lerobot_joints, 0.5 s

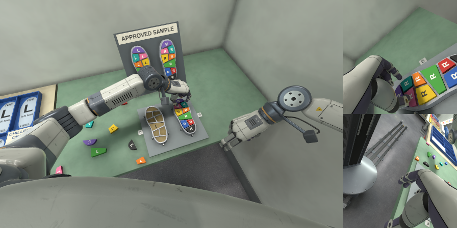R joints 66 62 -84 116 -70 67 104, 365 -188 107, 0 1 -100, -49 87 1, 86, tips 15 -4 124, 24 98 126, 6 98 126, -10 40 66, -22 39 60. L joints 42 31 -56 96 60 -53 -12, 551 38 60, 6 -11 -99, -51 85 -13, 22, tips 15 -22 124, 15 -73 125, 6 -43 74, -10 -40 66, -21 -39 60. Torso joints 728. Base. Head 10 57. Camera 119 12 625, 53 9 -84, 17 -99 0
{"right_j1.pos": 65.9, "right_j2.pos": 62.5, "right_j3.pos": -84.4, "right_j4.pos": 115.9, "right_j5.pos": -70.4, "right_j6.pos": 67.5, "right_j7.pos": 104.5, "right_grip.pos": 90, "right_thumb_x.pos": 15.5, "right_thumb_y.pos": -3.7, "right_thumb_z.pos": 124.3, "right_index_x.pos": 23.6, "right_index_y.pos": 97.6, "right_index_z.pos": 125.6, "right_middle_x.pos": 6.3, "right_middle_y.pos": 97.8, "right_middle_z.pos": 125.5, "right_ring_x.pos": -10.0, "right_ring_y.pos": 40.5, "right_ring_z.pos": 65.8, "right_little_x.pos": -21.6, "right_little_y.pos": 38.7, "right_little_z.pos": 59.8, "left_j1.pos": 42.3, "left_j2.pos": 31.4, "left_j3.pos": -55.8, "left_j4.pos": 95.7, "left_j5.pos": 59.7, "left_j6.pos": -53.5, "left_j7.pos": -12.3, "left_grip.pos": 22, "left_thumb_x.pos": 15.0, "left_thumb_y.pos": -21.5, "left_thumb_z.pos": 124.1, "left_index_x.pos": 15.5, "left_index_y.pos": -72.9, "left_index_z.pos": 125.2, "left_middle_x.pos": 6.2, "left_middle_y.pos": -43.3, "left_middle_z.pos": 74.3, "left_ring_x.pos": -10.0, "left_ring_y.pos": -40.2, "left_ring_z.pos": 65.9, "left_little_x.pos": -21.3, "left_little_y.pos": -39.0, "left_little_z.pos": 59.6, "t1.pos": 727.6, "forward.pos": 0.0, "left.pos": 0.0, "turn_left.pos": 0.0, "pan.pos": 9.8, "tilt.pos": 57.4}

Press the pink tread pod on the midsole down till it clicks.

{"right_j1.pos": 65.9, "right_j2.pos": 62.0, "right_j3.pos": -84.4, "right_j4.pos": 114.8, "right_j5.pos": -70.0, "right_j6.pos": 67.9, "right_j7.pos": 103.9, "right_grip.pos": 90, "right_thumb_x.pos": 15.5, "right_thumb_y.pos": -4.2, "right_thumb_z.pos": 124.3, "right_index_x.pos": 23.5, "right_index_y.pos": 97.8, "right_index_z.pos": 125.6, "right_middle_x.pos": 6.3, "right_middle_y.pos": 98.5, "right_middle_z.pos": 125.4, "right_ring_x.pos": -10.0, "right_ring_y.pos": 40.5, "right_ring_z.pos": 65.9, "right_little_x.pos": -21.4, "right_little_y.pos": 39.1, "right_little_z.pos": 59.5, "left_j1.pos": 40.5, "left_j2.pos": 30.2, "left_j3.pos": -56.4, "left_j4.pos": 91.7, "left_j5.pos": 60.1, "left_j6.pos": -49.6, "left_j7.pos": -15.8, "left_grip.pos": 22, "left_thumb_x.pos": 15.2, "left_thumb_y.pos": -21.5, "left_thumb_z.pos": 124.0, "left_index_x.pos": 15.4, "left_index_y.pos": -72.8, "left_index_z.pos": 125.2, "left_middle_x.pos": 6.2, "left_middle_y.pos": -43.3, "left_middle_z.pos": 74.5, "left_ring_x.pos": -10.1, "left_ring_y.pos": -40.2, "left_ring_z.pos": 65.3, "left_little_x.pos": -21.3, "left_little_y.pos": -38.8, "left_little_z.pos": 59.2, "t1.pos": 727.1, "forward.pos": 0.0, "left.pos": 0.1, "turn_left.pos": 0.0, "pan.pos": 9.8, "tilt.pos": 57.4}
